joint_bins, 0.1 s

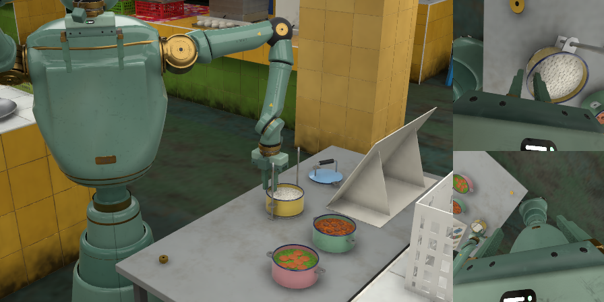R joints 137 10 -91 88 -89 120 -140, 348 9 1328, 0 0 -100, 0 -100 0, 110. L joints 33 105 -96 120 61 -32 -3, 133 504 843, 1 2 -100, 76 65 2, 22. Torso joints 392. Base. Camera 1684 70 1661, -90 17 -40, 19 98 -1

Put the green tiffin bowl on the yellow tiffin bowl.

128 128 128 128 128 128 128 255 127 135 134 134 136 125 124 50 128 128 128 128
